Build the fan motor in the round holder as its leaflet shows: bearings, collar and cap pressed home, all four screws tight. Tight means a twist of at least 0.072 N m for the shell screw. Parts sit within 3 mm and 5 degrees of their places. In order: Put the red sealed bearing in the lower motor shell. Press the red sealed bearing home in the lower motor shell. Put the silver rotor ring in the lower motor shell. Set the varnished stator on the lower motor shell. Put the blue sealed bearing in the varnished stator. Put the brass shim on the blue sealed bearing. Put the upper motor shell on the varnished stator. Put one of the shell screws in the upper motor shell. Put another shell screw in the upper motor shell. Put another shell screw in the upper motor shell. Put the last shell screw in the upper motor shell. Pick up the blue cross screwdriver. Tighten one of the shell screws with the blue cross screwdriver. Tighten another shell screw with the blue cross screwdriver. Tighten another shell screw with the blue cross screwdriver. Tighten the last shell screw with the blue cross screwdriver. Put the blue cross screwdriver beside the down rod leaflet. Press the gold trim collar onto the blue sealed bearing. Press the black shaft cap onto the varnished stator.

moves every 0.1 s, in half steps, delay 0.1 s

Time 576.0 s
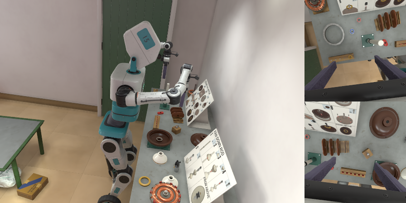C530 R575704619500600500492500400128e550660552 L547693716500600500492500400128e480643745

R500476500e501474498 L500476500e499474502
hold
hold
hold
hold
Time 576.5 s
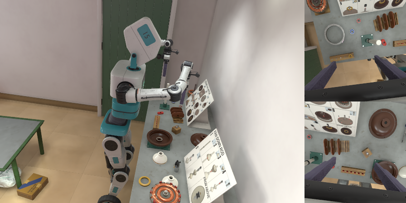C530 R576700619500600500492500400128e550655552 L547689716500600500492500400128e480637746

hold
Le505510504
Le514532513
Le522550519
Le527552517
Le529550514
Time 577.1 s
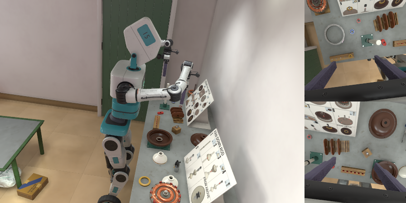C530 R575700619500600500492500400128e550655552 L547689716500600500492500400128e482644748

hold
Le507514503
hold
hold
L502502501500500500460
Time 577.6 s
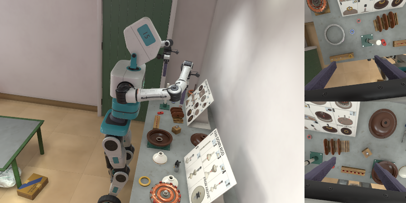C530 R575700619500600500492500400128e550655552 L547689716500600500492500400128e487651750

L515512505500500500460e500482496
L533524509500500500460e501460489
L555536515e510444483
L570548515e529450480
L577558505501500498460
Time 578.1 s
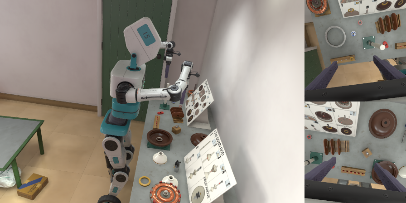C530 R575700619500600500492500400128e550655552 L554694718499600500492500400109e487643748

L577566492499500497460
L573572477499500497477e566486482
L566574467
L563574461
L562574458
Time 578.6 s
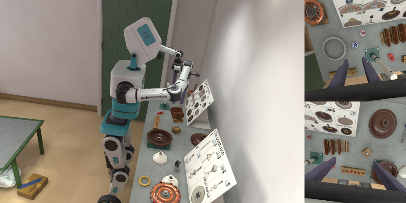C530 R575699619500600500492500400128e550655552 L573712715498600500492500400046e505635741

L560576457
L556576456
L553572458
L548566463
L535552472
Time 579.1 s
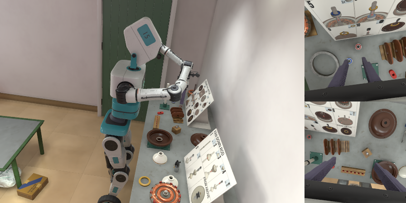C530 R576700619500600500492500400128e550655552 L588733703499600500492500400046e526635730

L525534481
L513516491
hold
L500500500
hold
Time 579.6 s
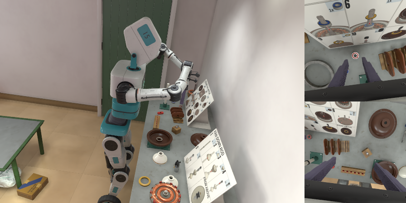C530 R575700619500600500492500400128e550655552 L594741699500600500492500400046e534638725

L500504500
L500522500
L500544500
L500562500
L501570498
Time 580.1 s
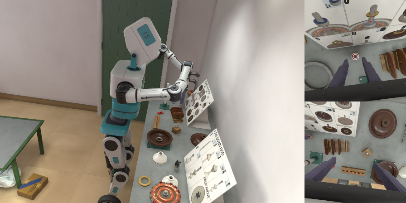C530 R575700619500600500492500400128e550655552 L594746699500600500492500400046e535640725

L501560498
L502540501
L502520501
L500506500
hold
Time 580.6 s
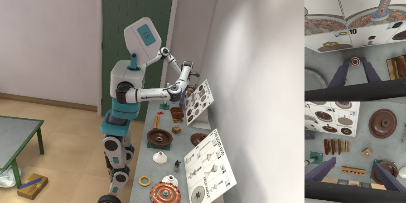C530 R575700619500600500492500400128e550655552 L594760699500600500492500400046e540647723

L500500500500500500474
L500500500
hold
hold
hold
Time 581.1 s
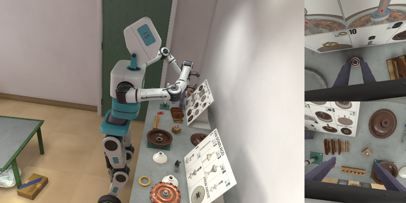C530 R575700619500600500492500400128e550655552 L594760699500600500492500400030e540647723

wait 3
R499498479499502497500e497490474 L500482500
R496494456501504494500e492476446 L500460500
R493488430500508491500e481456418 L498440499
R492484410500510491500e470446404 L499430497
R489482400501510489500e464462399 L505422485
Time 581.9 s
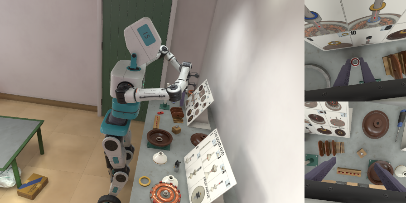C530 R574698608505600500488500401128e548650542 L594750699500600500492500400030e537643724

R489482397499510488500e462484403 L511422468
R489484396499510488500 L517434444
R492482395499510488500 L523450427
R492484395496512489500 L523466422
R490484394496512489500 L523476427e529500461
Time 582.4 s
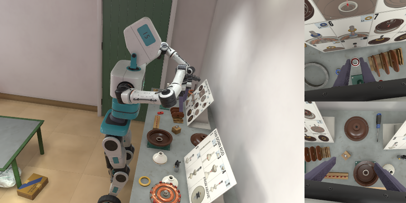C530 R572693579517598499479502402128e536645514 L598732685500600500492500400030e537634719

R489482396496510489500 L518484442e524506473
R489482396496510489500 L513490462
R489482396494510489500 L507494481
R490482394494512489500
R490482394496512489500
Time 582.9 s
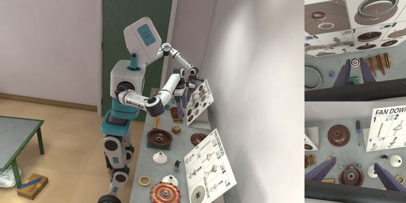C530 R569688550528596493469502405128e519648494 L602729674500600500492500400030e543634711

R489482396496510489500
R489484400494510489500e426518461
R490484409495510491500e432512470
R494488429496508494500
R496492452496506494500
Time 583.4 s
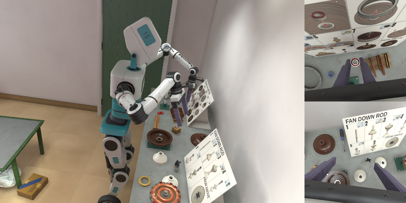C530 R566684524536592488461503408128e498653482 L602729674500600500492500400030e542634711

R498496477
hold
hold
hold
hold
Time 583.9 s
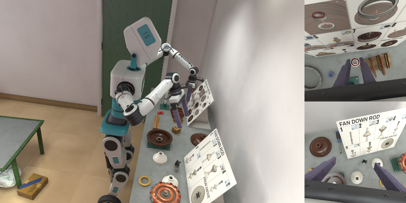C530 R565683519538591486459503409128e493655480 L602729674500600500492500400030e542634711

B497500494
B491500484
B485500472
R495500496 L499498497 B479501461
R497500496 B473501451
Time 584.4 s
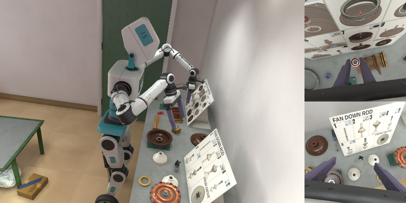C530 R555683514537591483453502412128e484655479 L601729666500600500486500401030e543634708

L499498497 B469502443
B465502435
R497500501 B462502429
L500500500 B460503425
R498498499 B459503424
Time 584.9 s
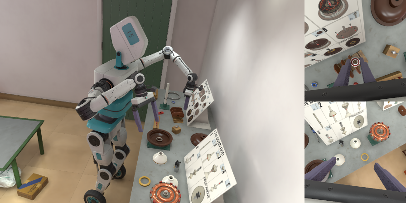C530 R510683499532591475434503425128e435655482 L591729636499600500463500407030e545634691

B459503423
B459503424
L500500500 B461503427
B464502432
B467502438
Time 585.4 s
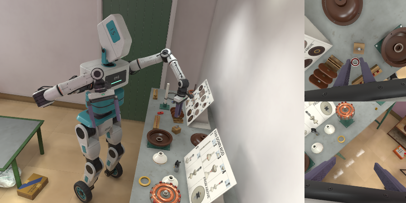C530 R453683496524591467415503447128e377655501 L570729604500600500438500421030e542634670

R502502501 B471502446
B476501456
L501500503 B482500466
R504502497 L504502502 B488500477
B494500488
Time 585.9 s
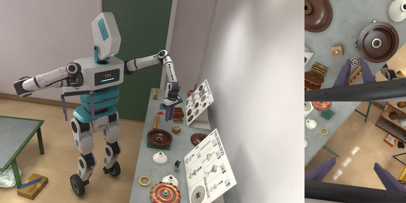C530 R419683503518591463407503462128e342655523 L553729589500600500425500433030e536634657

R506500501 L502502501
hold
hold
R498500499
hold
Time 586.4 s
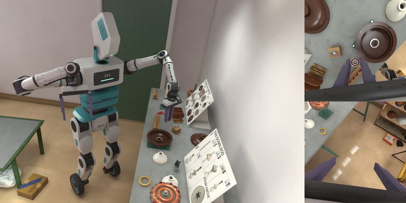C530 R418683503517591463407503464128e339655525 L552729588500600500425500434030e536634656

hold
hold
B500500494
B500500480
R498500499 B500500463
L497498496 B500500449
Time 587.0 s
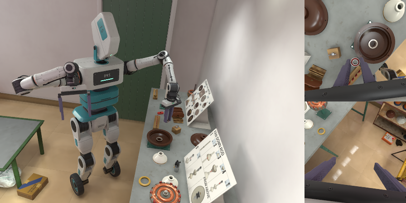C530 R415683503516591462406502466128e336655527 L551729585500600500423500436030e536634653

R496500500 B500500441
B500500441
B500500449
B500500463
R503500499 B500500481
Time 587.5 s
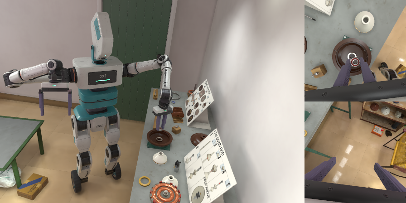C530 R386683506508591460401503486128e314655545 L536729558500600500412500453030e536634627

R504500500
R504500500 L504502502
hold
L499500502
hold
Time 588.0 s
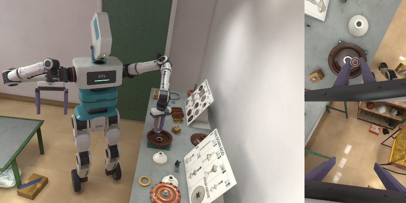C530 R382683507507591460401503489128e312655548 L534729554500600500410500456030e535634624

hold
hold
L507518512
L514538526
L522558539
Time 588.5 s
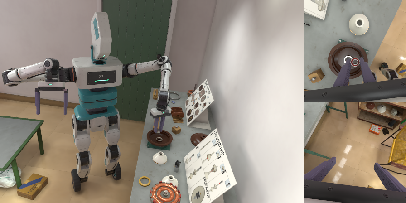C530 R382683506507591460401503489128e312655548 L535732556500600500410500456030e536635624

L526568543500502500500
L522560537
L515542525
L506520511
L502506505
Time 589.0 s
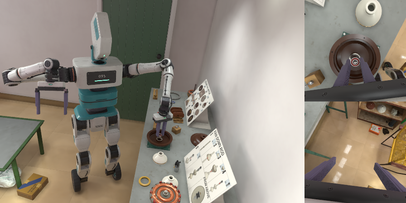C530 R382683507507591460401503489128e312655548 L540746565500600500410500457030e541641629

L502500501
hold
L500502500
L501514498
L501526498
L501528498
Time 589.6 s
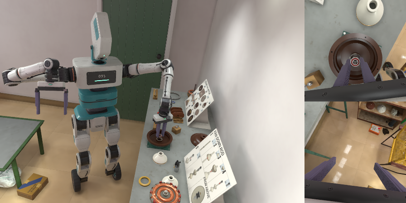C530 R382683507507591460401503489128e312655548 L540749565500600500410500457030e541641629

L500526500
L498520499498500499500
L498518499
L500516500
L500516500
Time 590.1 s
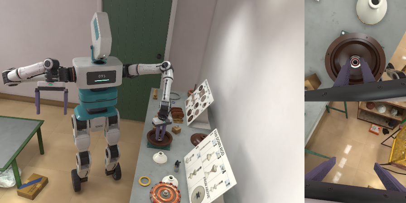C530 R382683507507591460401503489128e312655548 L540754565500600500410500457030e541644627

L500518500
hold
L500512500
L500508500
L500506500
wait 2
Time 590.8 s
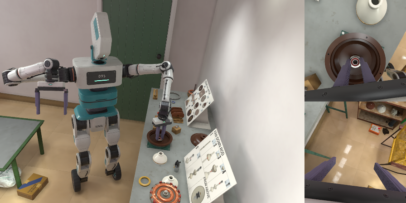C530 R382683507507591460401503489128e312655548 L540754565500600500410500457030e541644627

L500510500
L500514500
L500520500
L500526500
L500530500
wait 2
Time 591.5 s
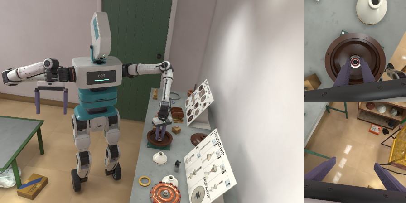C530 R381683507507591460401503489128e312655548 L540754565500600500410500457030e541645626

L500532500
hold
hold
L503508499
L500512500
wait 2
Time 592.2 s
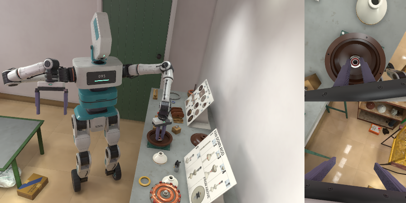C530 R382683507507591460401503489128e312655548 L540754565500600500410500457030e541645627

hold
hold
L501502498
hold
hold
hold
L500500500
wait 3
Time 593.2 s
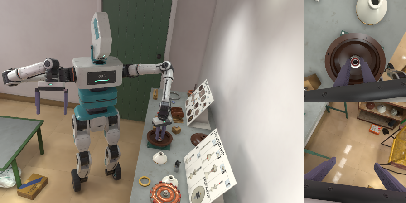C530 R382683507507591460401503489128e312655548 L540754564500600500410500457030e541644627

hold
L500500500500500500515
L500500500500500500506
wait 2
L500498500
L500492500
L500492500500500500480
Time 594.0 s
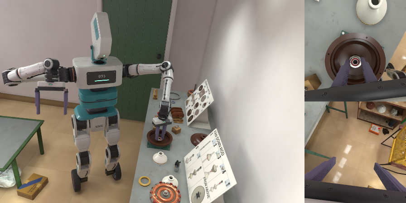C530 R382683507507591460401503489128e312655548 L540754564500600500410500457036e541644627

L499496502
hold
hold
hold
hold
L500506500
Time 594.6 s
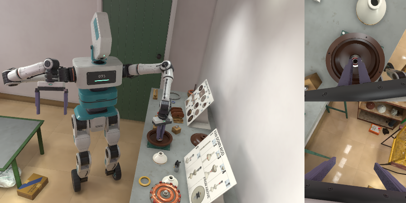C530 R382683507507591460401503489128e312655548 L540753565500600500410500457016e541644628

L500510500
L500516500
L500520500
L500522500
L500520500
L500512500
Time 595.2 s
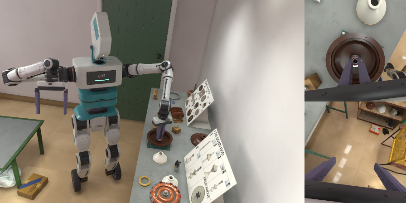C530 R382683507507591460401503489128e312655548 L540753565500600500410500457016e541644627

L500506500
L500504500
hold
hold
hold
L500484500500500500540
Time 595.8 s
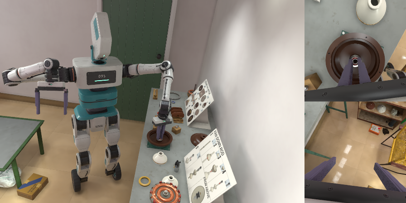C530 R382683507507591460401503489128e312655548 L540753565500600500410500457016e541644627

L503462504500496500540
L508440521500488500540
L514432546500478500540
L520442569500476500540
L527460588502478501532
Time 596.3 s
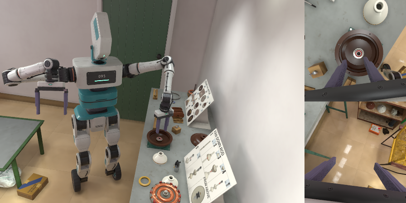C530 R382683507507591460401503489128e312655548 L542740571500600499415500447056e542638636

L530476596502480501500
L528484600502480501500
L530490600502482501500
L530492596502484501500
L521498574503488499500
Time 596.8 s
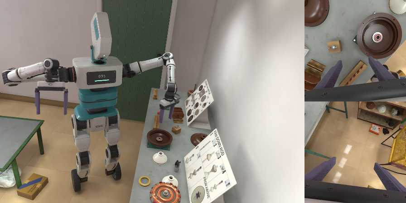C530 R382683507507591460401503489128e312655548 L550734597500600499426499432088e545640666

L513500548
L512500536504494500500e500546538
L511500534e499554539
L511500534503494499500e495540533
L511500534e490510531
